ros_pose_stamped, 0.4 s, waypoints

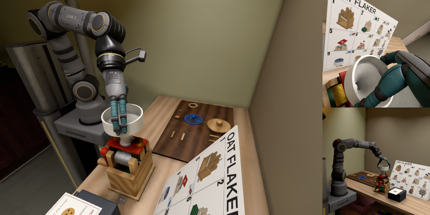R 401 -212 242, 2 0 -100, 49 -87 1, 81, tips 14 -15 101, 18 92 102, 3 91 105. Base. Camera 602 -468 453, -31 80 -51, 94 35 -2
pose: {position: {x: 0.4009, y: -0.2121, z: 0.2424}, orientation: {x: 0.968, y: 0.252, z: 0.008, w: 0.001}}
gripper: {position: 0.0806}
thumb: {thumb_x: 0.0135, thumb_y: -0.0151, thumb_z: 0.1005}
index: {index_x: 0.0181, index_y: 0.0923, index_z: 0.1017}
middle: {middle_x: 0.0032, middle_y: 0.0911, middle_z: 0.1051}
base: {forward: 0.0000, left: 0.0000, turn_left: 0.000}

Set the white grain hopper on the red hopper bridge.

pose: {position: {x: 0.4009, y: -0.2121, z: 0.2427}, orientation: {x: 0.968, y: 0.252, z: 0.008, w: 0.001}}
gripper: {position: 0.0795}
thumb: {thumb_x: 0.0114, thumb_y: -0.0061, thumb_z: 0.1028}
index: {index_x: 0.0176, index_y: 0.0777, index_z: 0.1056}
middle: {middle_x: 0.0035, middle_y: 0.0783, middle_z: 0.1067}
base: {forward: -0.0001, left: 0.0000, turn_left: 0.000}
